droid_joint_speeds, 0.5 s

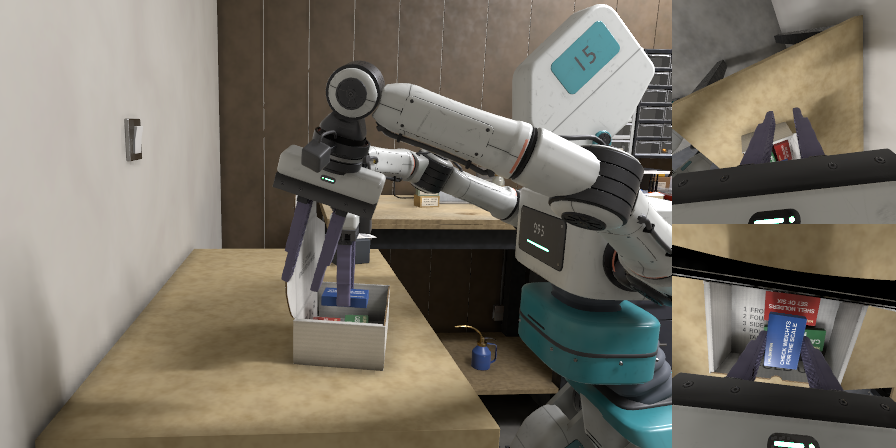R joints 113 -8 -102 44 -64 96 -118, 532 40 93, 0 -1 -100, -18 -98 1, 54. L joints 124 36 -110 47 -58 93 -90, 610 309 207, 23 -26 -94, 94 -18 28, 30. Torso joints 195. Base. Camera 602 1004 404, -5 -98 -18, -100 5 2

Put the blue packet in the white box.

[-0.17, 0.02, -0.06, 0.06, -0.09, -0.16, 0.01, 0.48, 0.00, 0.00, 0.00, 0.00, 0.00, 0.00, 0.00, 0.77, 0.000, 0.000, 0.000, 0.000]
